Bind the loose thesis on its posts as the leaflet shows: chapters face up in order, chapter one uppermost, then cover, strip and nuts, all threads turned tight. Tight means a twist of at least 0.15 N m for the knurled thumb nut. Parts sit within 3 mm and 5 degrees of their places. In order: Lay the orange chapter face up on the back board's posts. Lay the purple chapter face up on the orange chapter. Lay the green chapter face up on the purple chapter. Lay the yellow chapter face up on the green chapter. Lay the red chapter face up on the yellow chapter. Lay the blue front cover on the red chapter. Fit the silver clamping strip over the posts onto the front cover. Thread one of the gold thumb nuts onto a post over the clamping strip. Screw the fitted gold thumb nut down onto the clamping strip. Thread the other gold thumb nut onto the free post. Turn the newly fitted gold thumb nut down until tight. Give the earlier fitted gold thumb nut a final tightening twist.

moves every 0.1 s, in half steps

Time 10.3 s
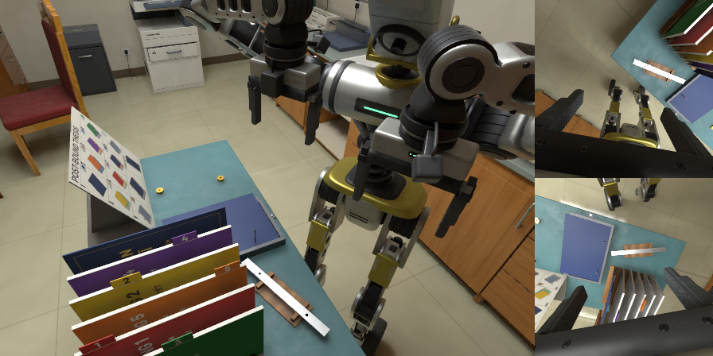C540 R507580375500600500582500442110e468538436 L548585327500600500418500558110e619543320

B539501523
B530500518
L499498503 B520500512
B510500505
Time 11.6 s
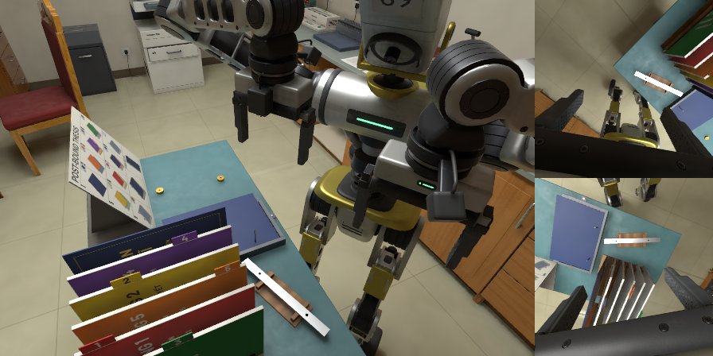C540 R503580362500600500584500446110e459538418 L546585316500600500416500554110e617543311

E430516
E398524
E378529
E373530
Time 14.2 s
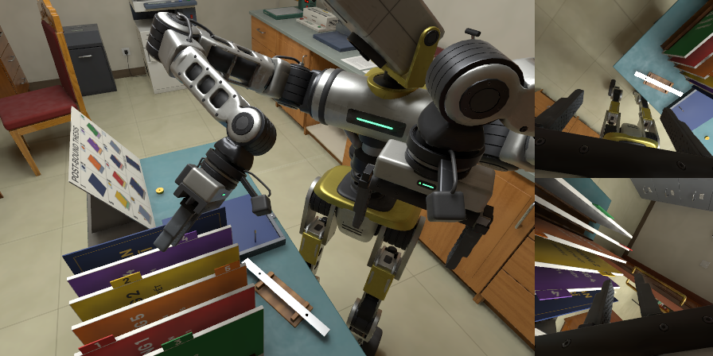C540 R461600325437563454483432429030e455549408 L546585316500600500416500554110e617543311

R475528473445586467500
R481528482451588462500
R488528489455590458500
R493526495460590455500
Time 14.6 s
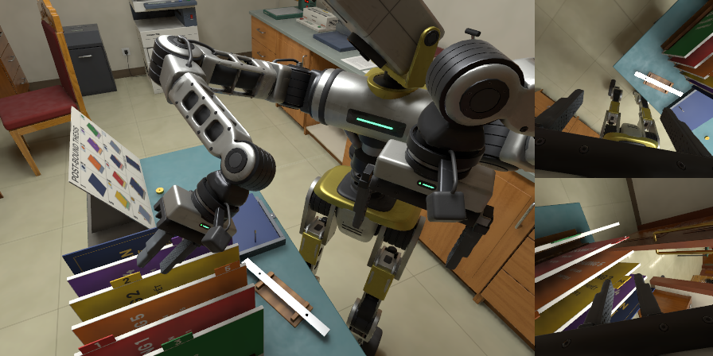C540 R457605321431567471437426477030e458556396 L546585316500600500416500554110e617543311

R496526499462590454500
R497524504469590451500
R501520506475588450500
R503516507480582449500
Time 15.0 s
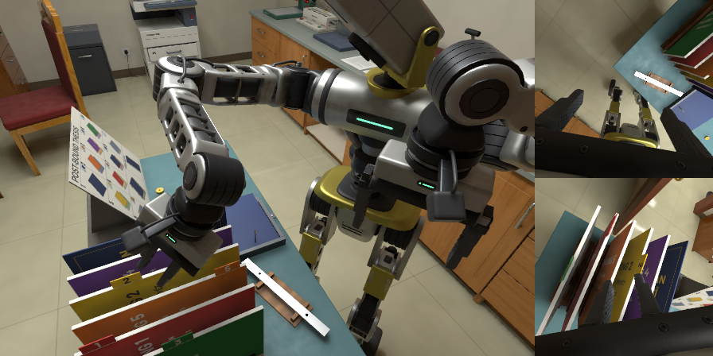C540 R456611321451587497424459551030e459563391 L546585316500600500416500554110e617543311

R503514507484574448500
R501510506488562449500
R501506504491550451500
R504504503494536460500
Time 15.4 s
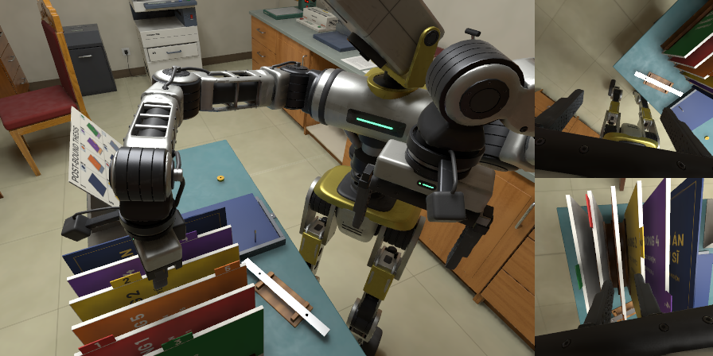C540 R457613322488599504448491585030e457569392 L546585316500600500416500554110e617543311

R502502502494526470500
R500500502497514483500
R500500500
hold
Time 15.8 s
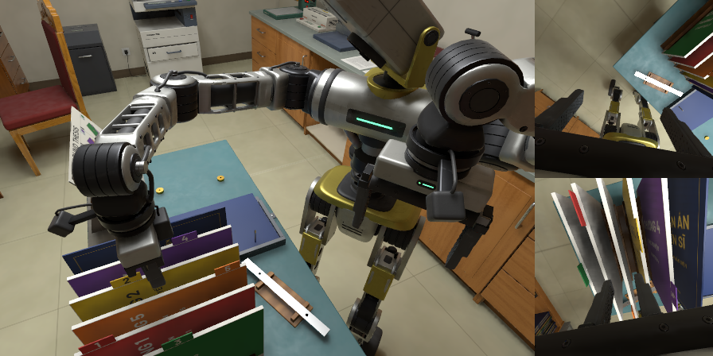C540 R457614323504600502459500591030e456571393 L546585316500600500416500554110e617543311

hold
R500532498498498500500e495510503
R500566498498496500500e493520507
R500586500e491536504
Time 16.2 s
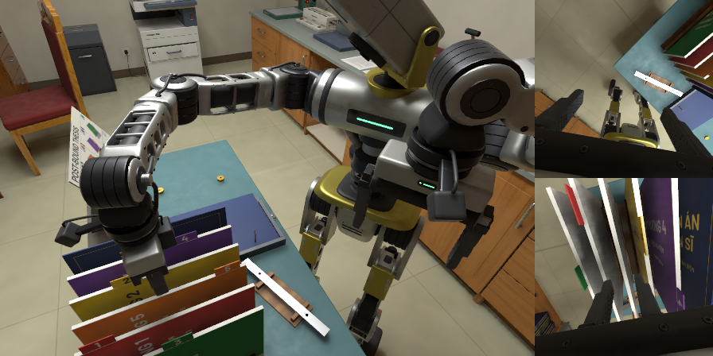C540 R457621322504600501457500590030e455573393 L546585316500600500416500554110e617543311

R500586500
R500578500
R500564500
R500536500500500502500
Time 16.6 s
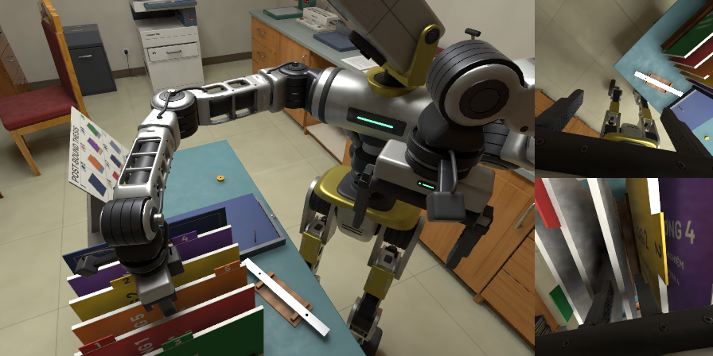C540 R457637322504600501457500590030e454581394 L546585316500600500416500554110e617542311

hold
hold
hold
R500500500500500500469
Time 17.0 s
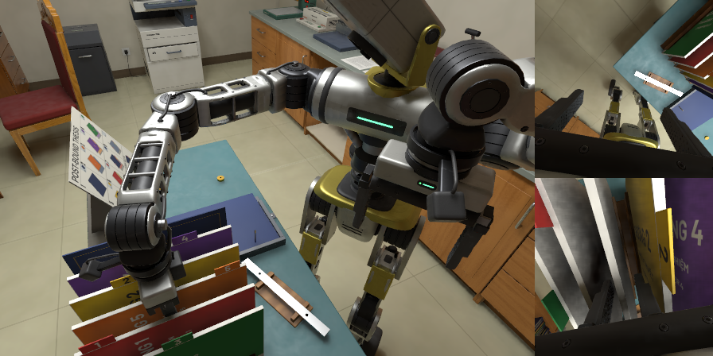C540 R457639322503600501457500590030e454581394 L546585316500600500416500554110e617542311

hold
hold
hold
R500494500
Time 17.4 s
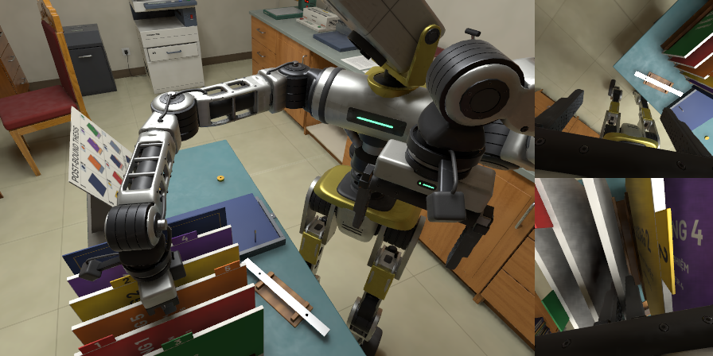C540 R457639322503600501457500590007e454581394 L546585316500600500416500554110e617542311

R500466500
R500430500
R500408500
R502402502498500500500
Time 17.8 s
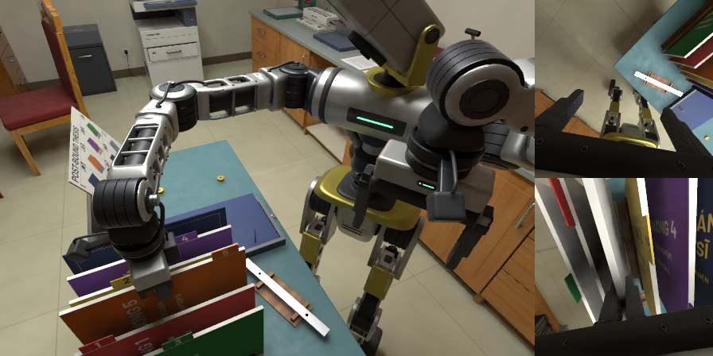C540 R457624323503600501457500590007e454576394 L546585316500600500416500554110e617542311

R501392515491500494500
R500382529482500490500
R500378543474500487500
R498378553469498482500
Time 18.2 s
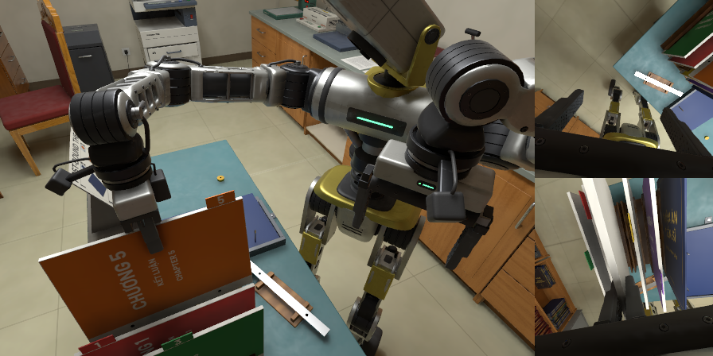C540 R457599329511598486458517589007e450568404 L546585316500600500416500554110e617542311

R491386566466494477500
R485396576463492472500
R474418587457488469500
R465440595454484466500
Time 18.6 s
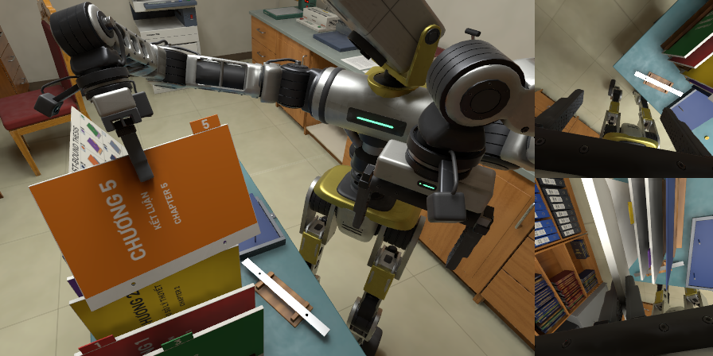C540 R453579347533586460458551575007e444568426 L546585316500600500416500554110e617542311

R455470601452482466500
R449494602451482468500
R447518604451482470500
R447534604451484470500
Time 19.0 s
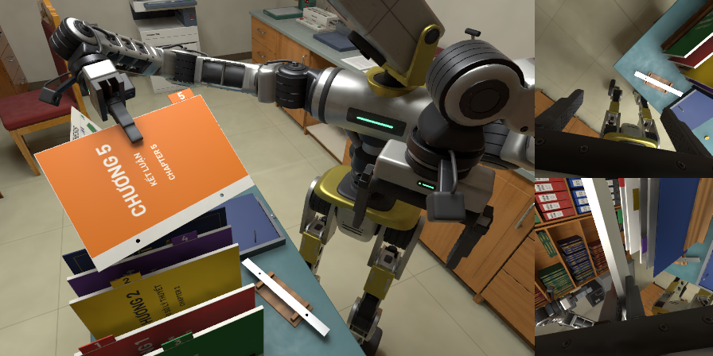C540 R443580369557556440466583545007e445579454 L546585316500600500416500554110e617542311

R451548602452490474500
R456558597454494476500
R465568595455496479500e535502562
R474578591459500482500e525502546
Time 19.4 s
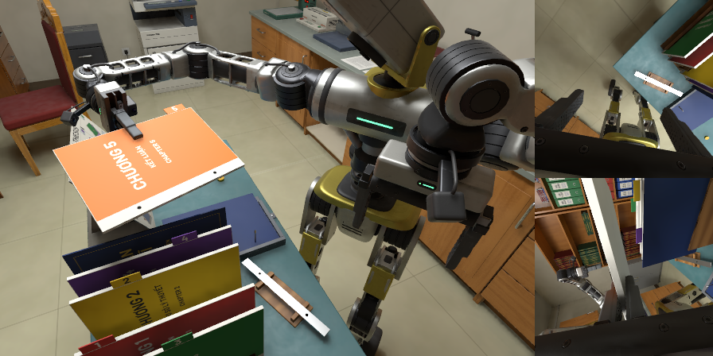C540 R434594390567523429480597512007e453581472 L546585316500600500416500554110e617543311

R487586585462506484500e523502537 Le500504500
R500590580466510485500
R516596573474514487500
R530604565482514488500
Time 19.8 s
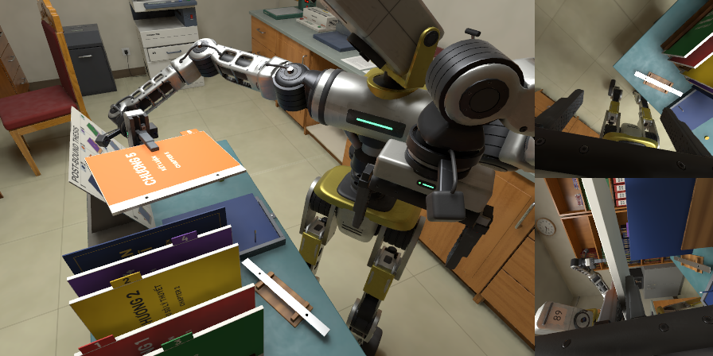C540 R435615407561499421491599492007e458581479 L546585316500600500416500554110e617543311

R542604557487514491500
R549606549494514491500
R557608542502514492500
R560610536507512493500
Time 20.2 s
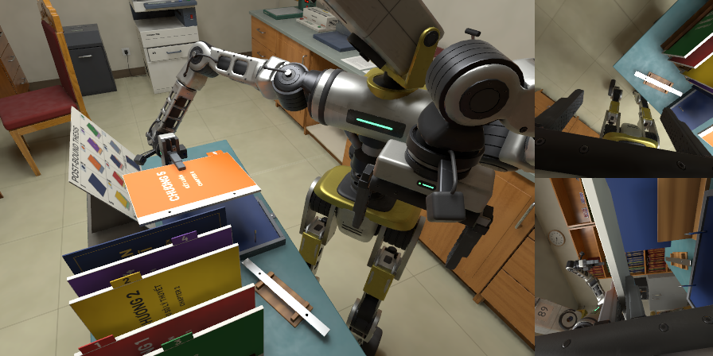C540 R446638417551494414495599490007e457582478 L546585316500600500416500554110e617543311

R559610530513510495500
R556606525517508495500
R549588520515506497500
R536566513513504498500
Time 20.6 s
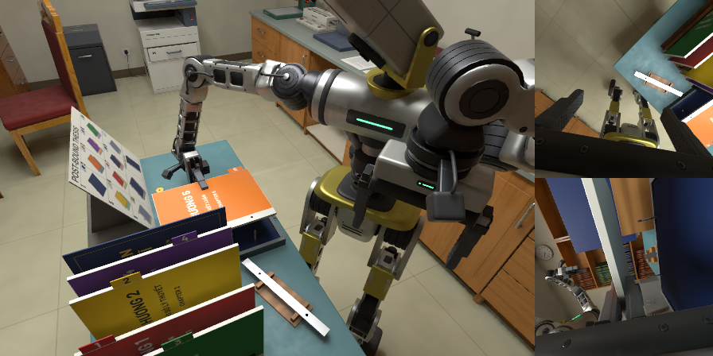C540 R457660422545503411497600502007e454588473 L546585316500600500416500554110e617543311

R519536506508502500500
hold
hold
hold
R500496500496500497500
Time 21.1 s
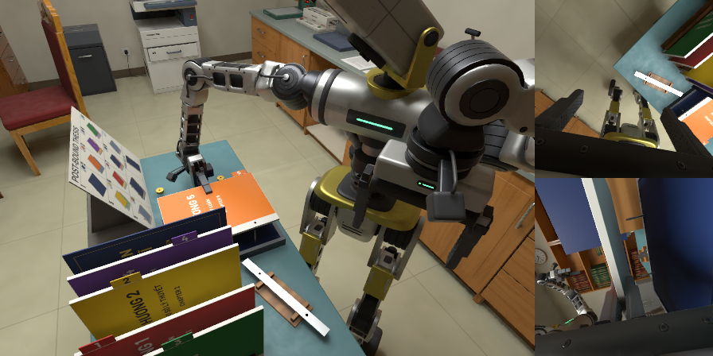C540 R458663423545506411497600506007e453590472 L546585316500600500416500554110e617543311

hold
R502502498
R500506498496500499500
R500512498
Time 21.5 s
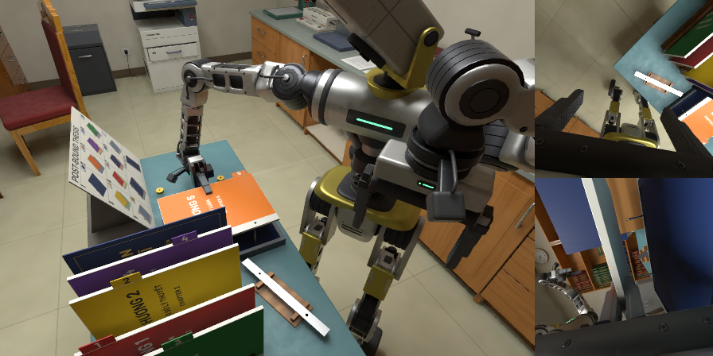C540 R458663422545505411498600504007e453591471 L546585316500600500416500554110e617543311

R501516496496502499500
R501514496
R500510498498500498500
R500506500
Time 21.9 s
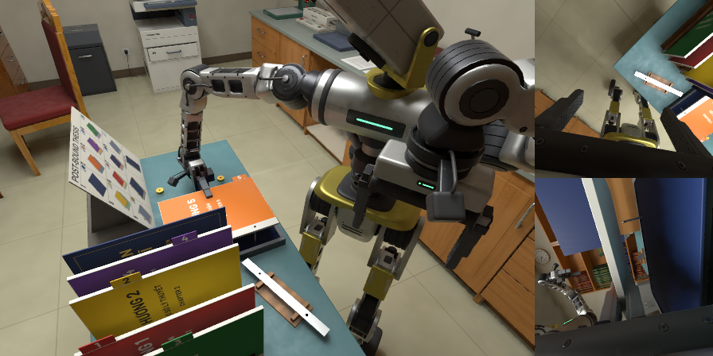C540 R458667422544504410498600504007e452594468 L546585316500600500416500554110e617543311

R500504500
R500502500
hold
hold
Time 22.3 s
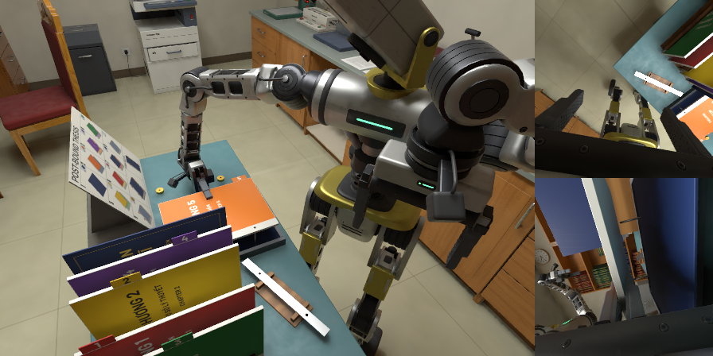C540 R458668422544504410499600504007e452596467 L546585316500600500416500554110e617543311

hold
hold
hold
R502496500
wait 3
R500500500
R500504500
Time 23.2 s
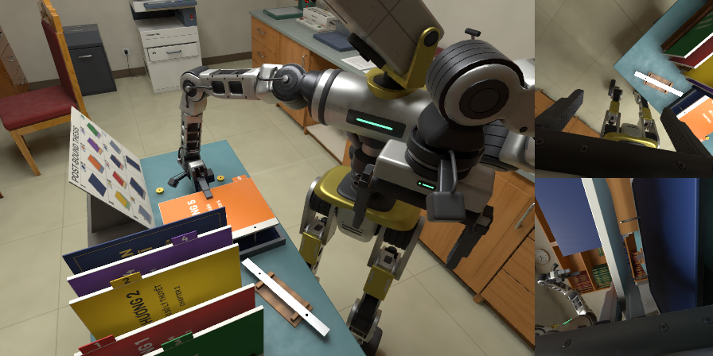C540 R458667422544504410498600504007e452595467 L546585316500600500416500554110e617543311

R500506500
R500506500
R500506500
R500506498
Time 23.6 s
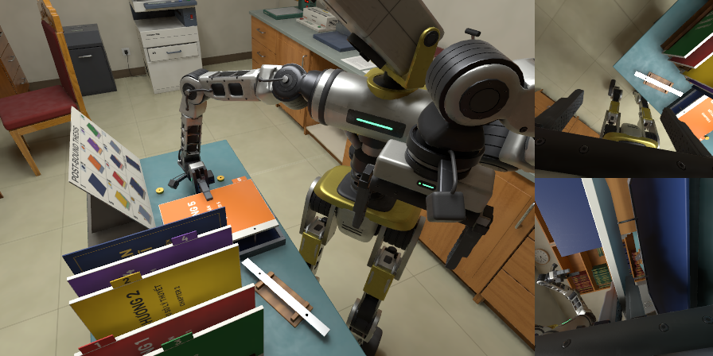C540 R458669422544504410498600504007e452597466 L546585316500600500416500554110e617543311

R500506498e504508501
R500506500e505508503
R502508502
R500508500
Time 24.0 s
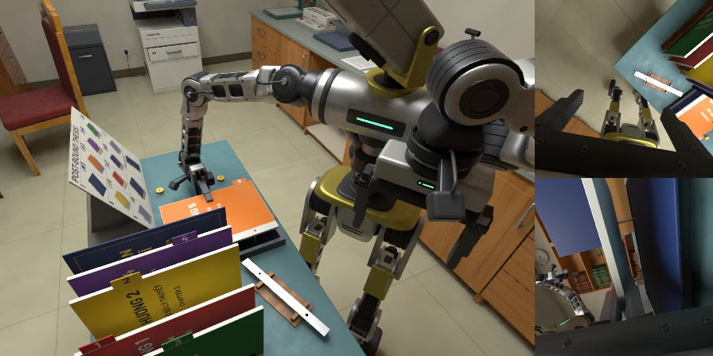C540 R458671422544504410499600504007e452599466 L546585316500600500416500554110e617543311

R500510498
R500510500500500500500
R502510500504500503500
R502508500505500503500
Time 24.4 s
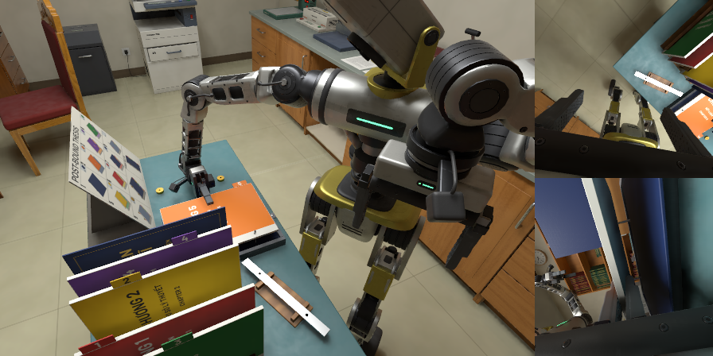C540 R458674422544506410497600505007e452601466 L546585316500600500416500554110e617543311

R500508498505500503500
R500506498505500503500
R500506498505500503500
R500506498504500501500
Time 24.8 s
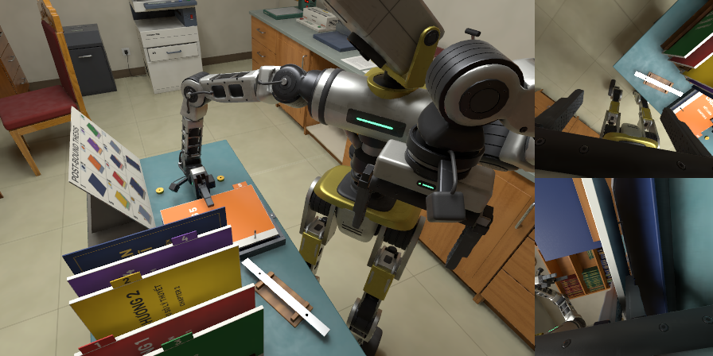C540 R458676422544513411494599511007e452599466 L546585316500600500416500554110e617543311

hold
hold
hold
R502498500500500500523
hold
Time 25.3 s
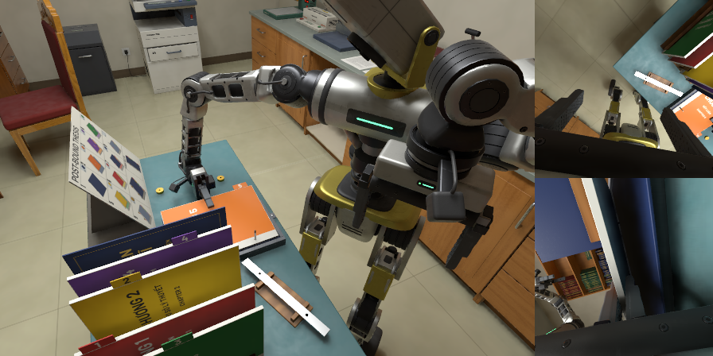C540 R459676422544514411494599513015e452599466 L546585316500600500416500554110e617543311

R500500500500500500500
hold
R500500500507500504500
R501500496522500511500
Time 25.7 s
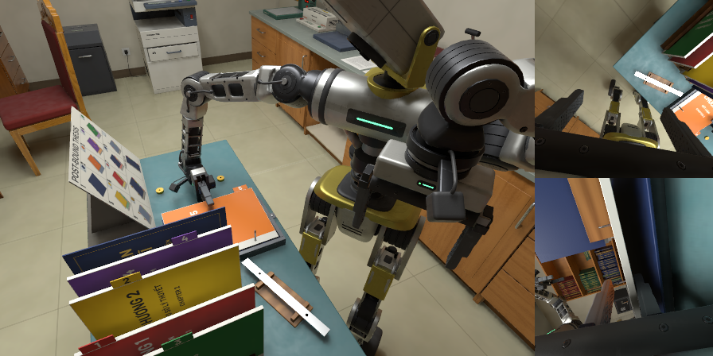C540 R459676422544516412493599515030e452597467 L546585316500600500416500554110e617543311

R501500494535500517500
R503500495545500521500
R502502502549500522500
R496502511547500522500
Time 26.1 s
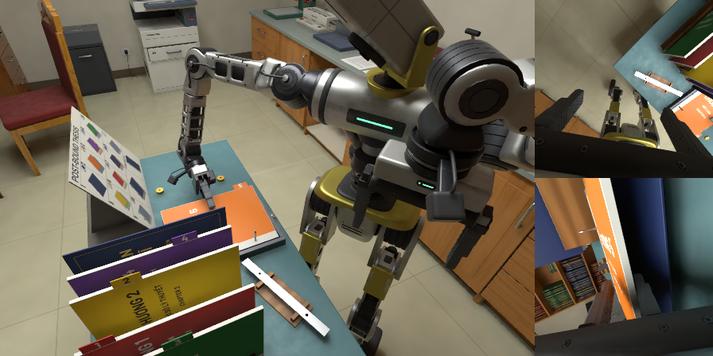C540 R459677421539548422480588544030e456582477 L546585316500600500416500554110e617543311

R482502531541500518500
R469500555532500515500
R466484548519496506500
R469454512503492496500
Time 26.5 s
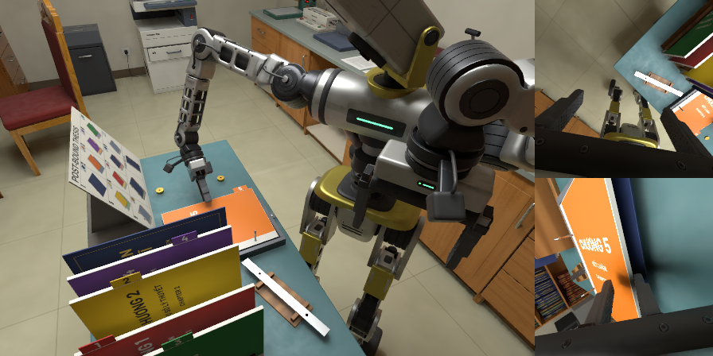C540 R454676429534569436471572562030e460572481 L546585316500600500416500554110e617543311

R473424470492490488500
R476408436485486481500
R476402418482484478500
R475402409482484480500
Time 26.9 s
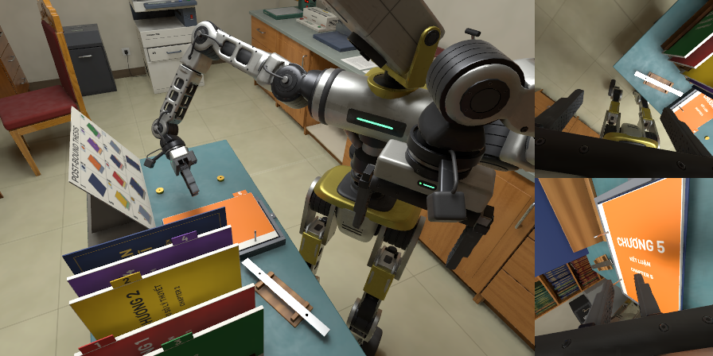C540 R448657418548558434474581553030e460570481 L546585316500600500416500554110e617543311

R478402406483484482500
R480404404485486483500
R481406402487488483500
R481408402491488486500
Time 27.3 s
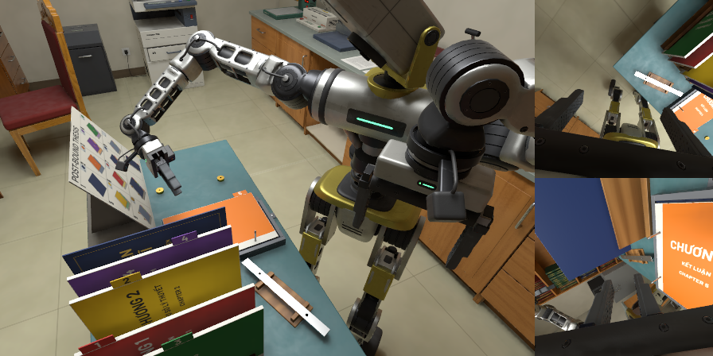C540 R444636398561544435480589541030e456576476 L546585316500600500416500554110e617543311

R483412401494490489500
R485416399495492493500
R488418398501492496500
R490422396506492499500e466540414
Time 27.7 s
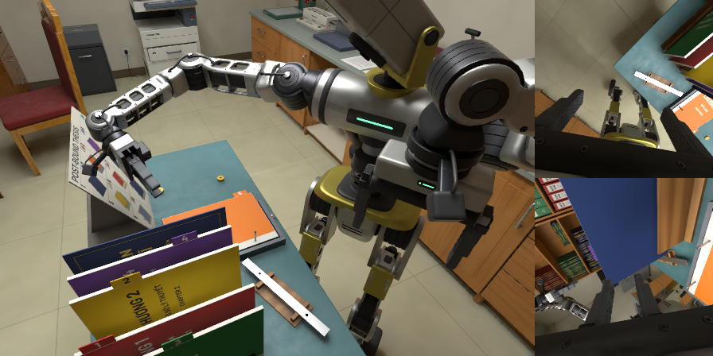C540 R440618376569539439482591538030e449588464 L546585316500600500416500554110e617543311

R497428393515494507500
R504436391527496518500
R508450400536500525500
R513468417543504531500
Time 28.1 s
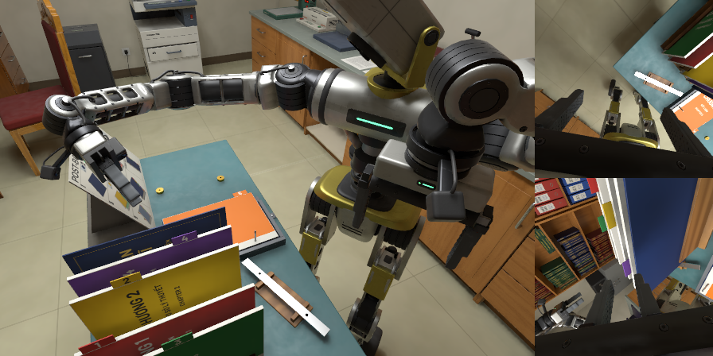C540 R440604354565557450471580553030e443589440 L546585316500600500416500554110e617543311

R516486438544508535500
R519498455543508539500
R518508469543510541500
R519514477542512543500
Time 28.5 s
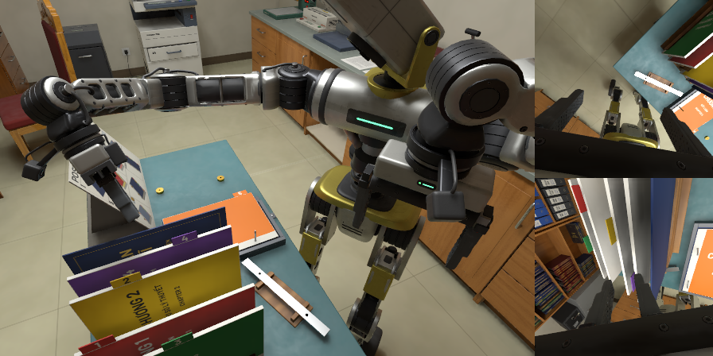C540 R444603343542586471457548577030e443581423 L546585316500600500416500554110e617543311

R517516485540512543500
R516516491536512542500
R515516495531512537500
R513514496525508529500e514474470
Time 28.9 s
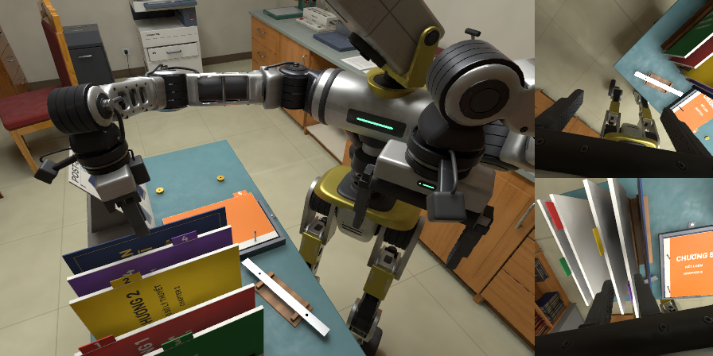C540 R448606340512599494456511589030e446575412 L546585316500600500416500554110e617543311

R508510500516506520500e510476482
hold
hold
hold
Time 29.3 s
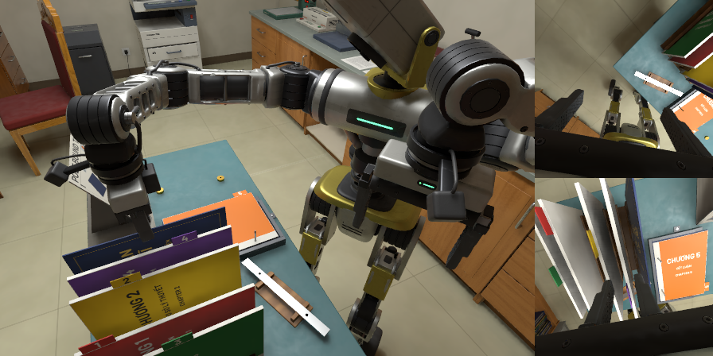C540 R449607340503600501458500591030e447572409 L546585316500600500416500554110e617543311

hold
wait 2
R500502500
hold
hold
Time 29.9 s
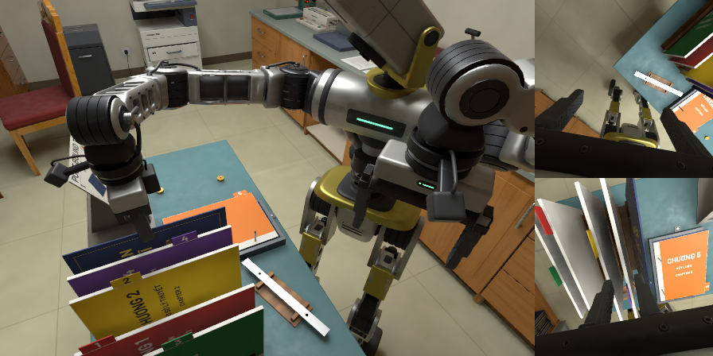C540 R449608340504600501458500591030e447572409 L546585316500600500416500554110e617543311

hold
R500532500
R500566500
R500586502
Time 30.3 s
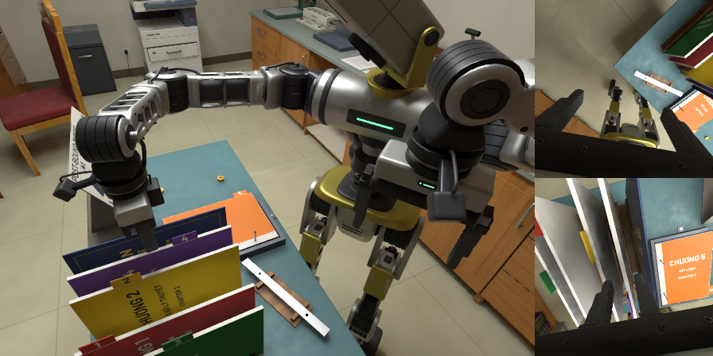C540 R449617340504600501457500590030e447575410 L546585316500600500416500554110e617543311

R500586502
R500578500
R500562498
R500536500
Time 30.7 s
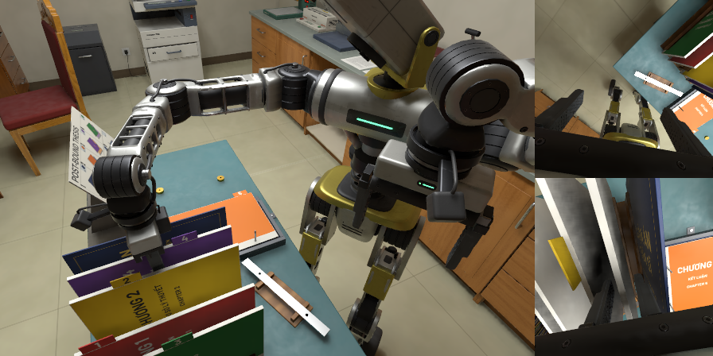C540 R449632340504600501458500591030e446582412 L546585316500600500416500554110e617543311

hold
hold
hold
hold
R500500500500500500470
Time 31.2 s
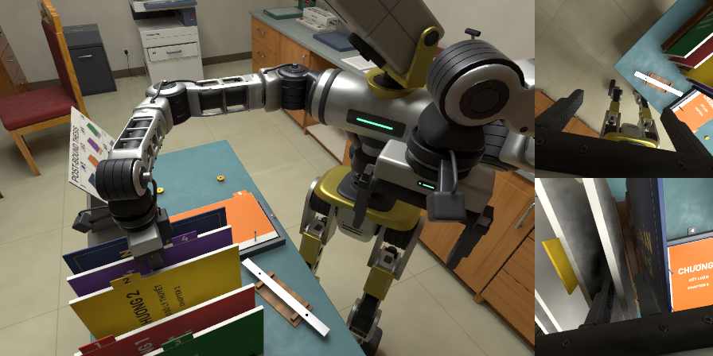C540 R449633341504600501458500591030e446583412 L546585316500600500416500554110e617543311

hold
hold
hold
R500494500
R500466500
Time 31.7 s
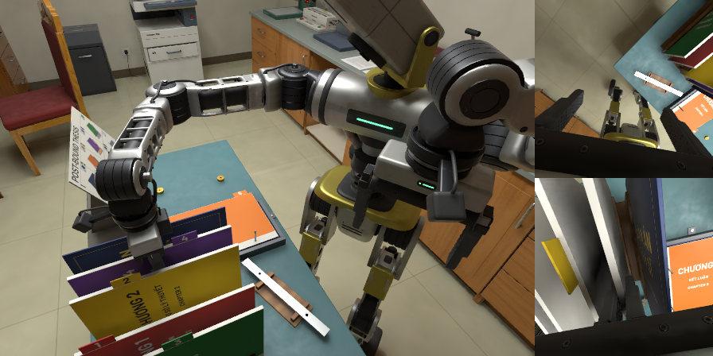C540 R449632341504600501458500591007e446583412 L546585316500600500416500554110e617543311

R500434498
R500414500
R502406502498500500500
R503396515490500498500
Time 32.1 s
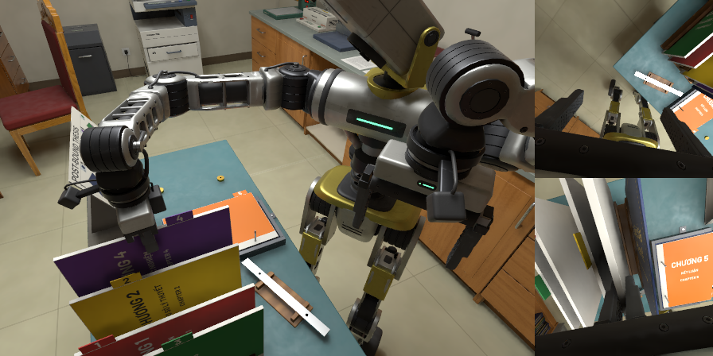C540 R449616341504600501458501591007e446577411 L546585316500600500416500554110e617543311

R507388528483498495500
R505386544475498491500
R506386552468498487500
R500390563462496484500
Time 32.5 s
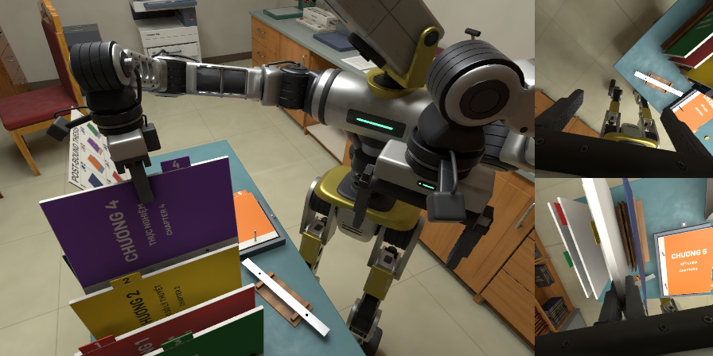C540 R450592349510598483457520588007e444571423 L546585316500600500416500554110e617543311

R492400572459492480500e494496601
R480420580456490475500
R471442584453488472500
R461474584453486472500
